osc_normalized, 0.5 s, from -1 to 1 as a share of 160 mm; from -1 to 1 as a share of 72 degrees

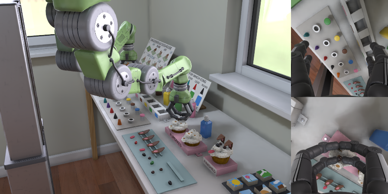R 525 138 64, 6 5 -100, 64 -77 0, 0, tips 18 -7 130, 18 6 130, -18 12 131, -18 -11 131. L 415 539 167, 0 0 -100, 86 -50 0, 126, tips 18 74 147, 18 -74 147, -18 -74 147, -18 74 147. Base. Camera -33 -890 639, 33 87 -37, 93 -36 -2

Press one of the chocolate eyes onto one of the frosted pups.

[0.000, 0.003, -0.024, 0.000, 0.000, 0.000, 0.76, 0.000, -0.062, 0.012, 0.000, 0.079, 0.007, 0.000, 0.041, 0.012, 0.000, -0.042, 0.012, 0.000, 0.000, 0.000, 0.000, 0.000, 0.000, -1.00, 0.000, 0.000, 0.000, 0.000, 0.000, 0.000, 0.000, 0.000, 0.000, 0.000, 0.000, 0.000, 0.000, 0.000, 0.000]
